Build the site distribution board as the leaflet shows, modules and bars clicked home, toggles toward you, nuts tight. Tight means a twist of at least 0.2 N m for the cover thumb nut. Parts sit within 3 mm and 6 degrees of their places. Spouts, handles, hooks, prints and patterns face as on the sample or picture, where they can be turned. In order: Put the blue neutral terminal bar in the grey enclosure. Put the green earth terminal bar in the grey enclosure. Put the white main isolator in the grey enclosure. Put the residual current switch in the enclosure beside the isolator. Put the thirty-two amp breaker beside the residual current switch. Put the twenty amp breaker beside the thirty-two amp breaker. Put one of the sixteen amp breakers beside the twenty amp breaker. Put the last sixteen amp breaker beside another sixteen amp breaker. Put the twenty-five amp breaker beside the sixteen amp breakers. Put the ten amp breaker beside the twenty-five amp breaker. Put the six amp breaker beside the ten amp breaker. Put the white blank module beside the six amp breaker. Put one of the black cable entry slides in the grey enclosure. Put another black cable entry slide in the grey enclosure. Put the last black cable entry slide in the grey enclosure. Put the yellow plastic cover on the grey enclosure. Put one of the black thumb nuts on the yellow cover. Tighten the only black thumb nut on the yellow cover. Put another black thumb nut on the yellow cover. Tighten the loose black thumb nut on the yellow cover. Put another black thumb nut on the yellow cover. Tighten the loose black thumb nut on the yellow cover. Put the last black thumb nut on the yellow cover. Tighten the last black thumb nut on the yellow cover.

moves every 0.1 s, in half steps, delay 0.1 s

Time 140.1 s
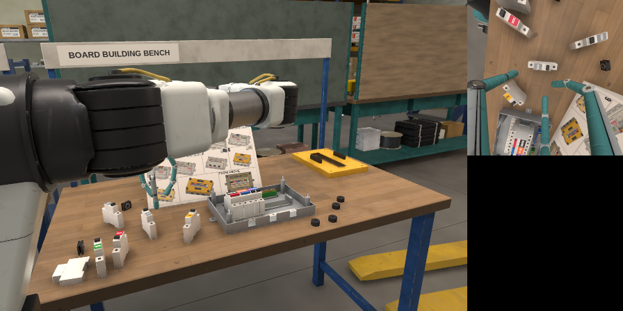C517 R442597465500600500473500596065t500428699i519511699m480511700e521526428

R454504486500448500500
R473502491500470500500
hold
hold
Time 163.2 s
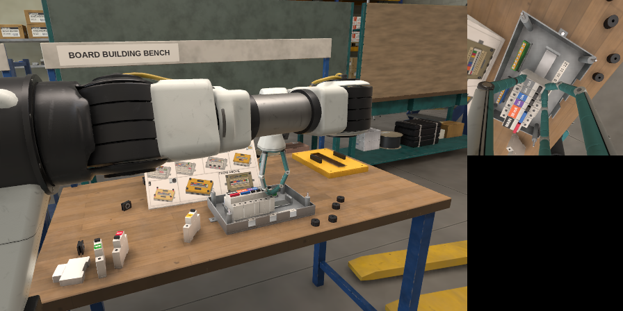C517 R531606486499600503535503406028t500449701i506501699m496501699e552524396

R498512498
R498520498
R498526498500502500500
R498530498
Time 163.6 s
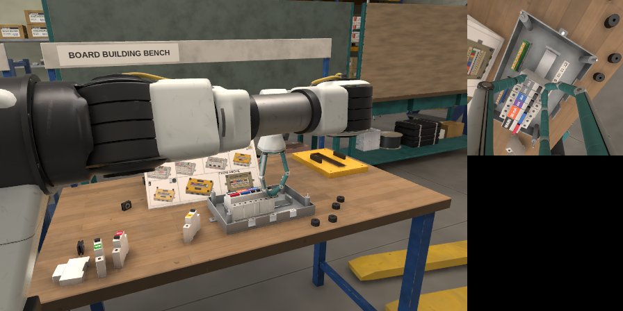C517 R531607486499600504535504406028t500449701i506500698m497500698e552524396

R498532498i494503499m501502500
R498532500i491505499m501503500
Ri488504498m500502500
R502522490i486497498m501495500
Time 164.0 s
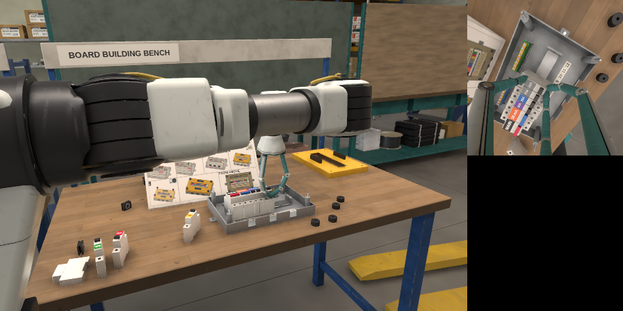C517 R530608487498600506534506406029t500456700i506508698m496508698e552524396

R502514490i484490496m502488499
R500504490i485485496m503481498
R499494492
R499492494
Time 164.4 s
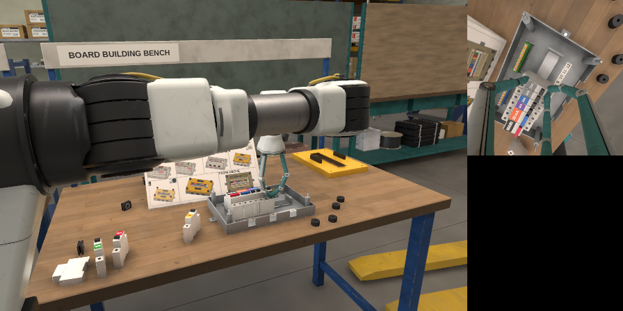C517 R530608487498600505534505406028t500455701i504507700m495507700e552525397

R499492494
R497492493i498491495m504491496
Ri501489494m505487493
Ri502486494m505484493
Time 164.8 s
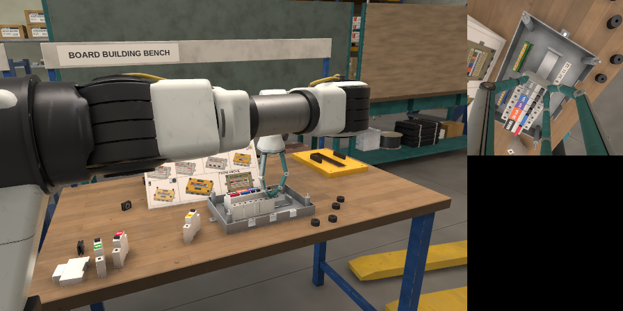C517 R530607487499600503535504406029t500455701i505507700m496507700e551525397

R499492492i497480492m505479491
Ri493476491m506475490
Ri490472491m507472490
Rt500491500i511507500m488507500
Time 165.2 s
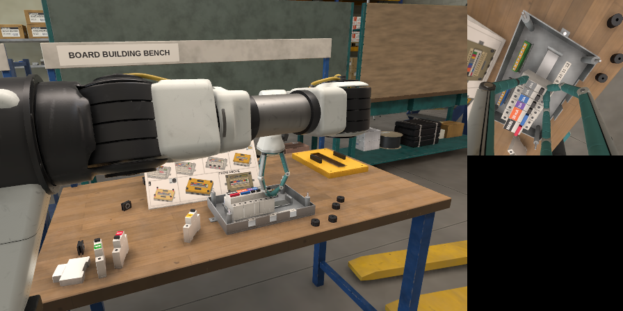C517 R530608486499600503534504406028t500453701i507505698m496505697e552524396

Rt500467497i512510498m488510498
Rt500467497i509510496m490511497
R498498498t500471496i510507500m488509500
Rt500498500i504500503m494501503
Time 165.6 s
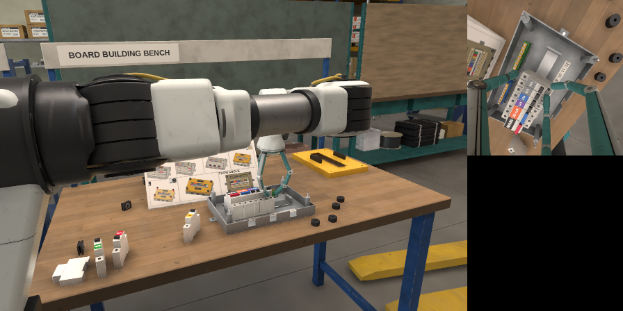C517 R530607486499600503534504406069t500420698i516514695m485514695e551524397

Rt500509502i502498504m498497504
Rt500512502i498497503m502495503
Rt500507501i498498501
Rt500503500
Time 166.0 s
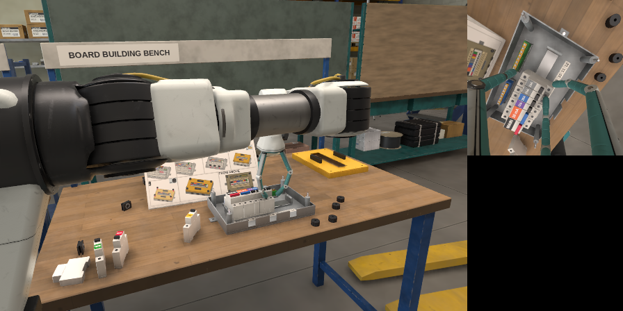C517 R530607486499600503534503406068t500426700i520512699m480512699e551524397

hold
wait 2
R498484498
R498466498
R497434495
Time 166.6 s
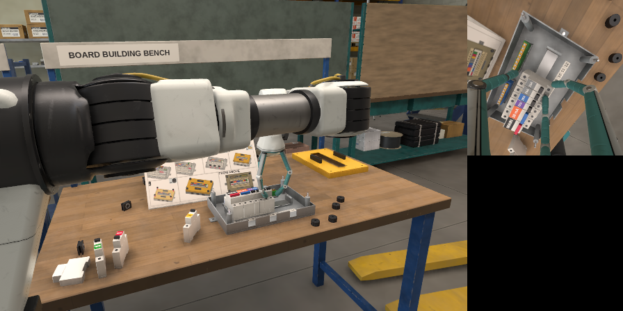C517 R530606486499600503534503406065t500428700i519512699m481512700e551524397

R491410492
R473400481500506500500
R451408467500514500500
R420438448498524500500
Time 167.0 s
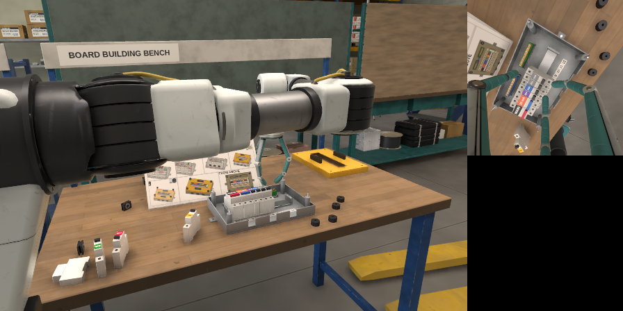C517 R527592485499600503532504405065t500428700i519512699m481512700e552522396

R394470431498532500500
R374498417496536499500
R361516411498540500500
R355524408496542501500
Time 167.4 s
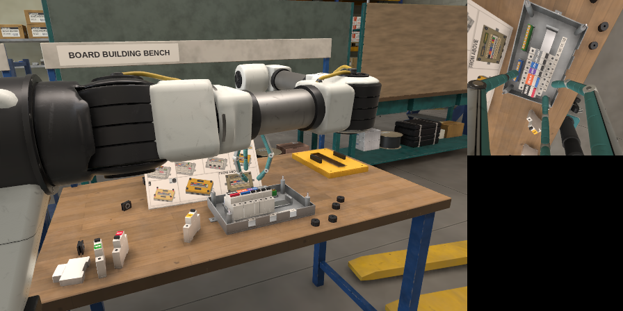C517 R510590474500600503514503401065t500428700i519512699m481512700e553521394

R352528406498542502500e494504513
R352528406496542501500e487504526
R354528406496542501500
R365526412498540502500
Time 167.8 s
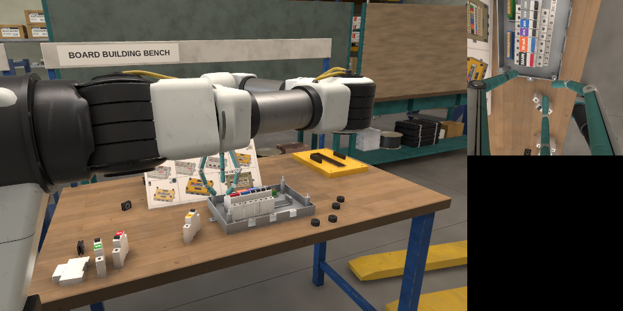C517 R487594459500600501491501400065t500428700i519512699m481512700e551522397

R381524423498536502500
R409518440498528502500
R436512457498520502500
R464506474
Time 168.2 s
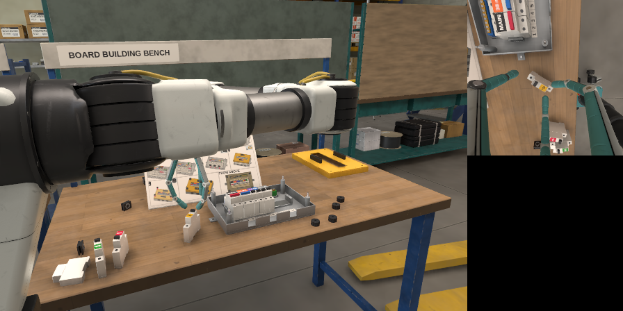C517 R471598449500600501475501403065t500428700i519512699m481512700e547525404

hold
hold
hold
hold
hold
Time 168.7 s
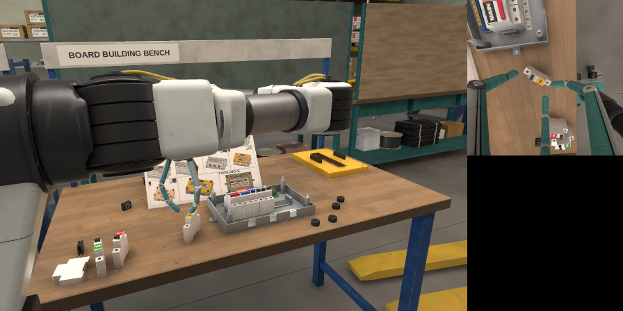C517 R469598448500600500473500404065t500428700i519512699m481512700e546525404

R498502498
R498506498
R496518497
R496526497
R498536498
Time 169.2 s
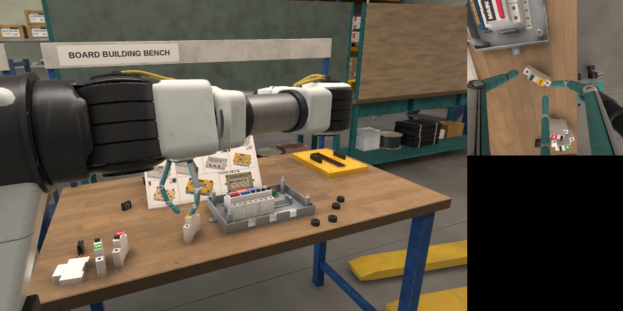C517 R469601448500600500473500404065t500428700i519512699m481512700e546526404

R498538498
R498536500
R500530500
R500520500
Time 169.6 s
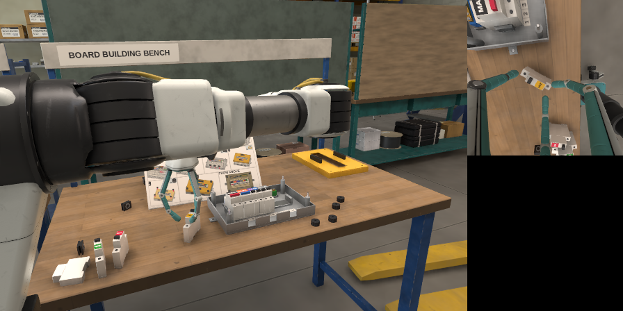C517 R469607448500600500473500404065t500428700i519512699m481512700e546527405

R500510500
hold
hold
hold
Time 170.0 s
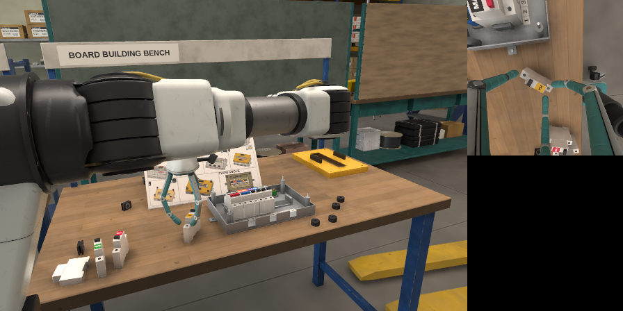C517 R469608448500600500473500404065t500428700i519512699m481512700e546527405

Rt500514500i490494500m510494500
Rt500533500i484490498m516490498
Rt500531500
Rt500518500
Rt500523498i491492498m508493497
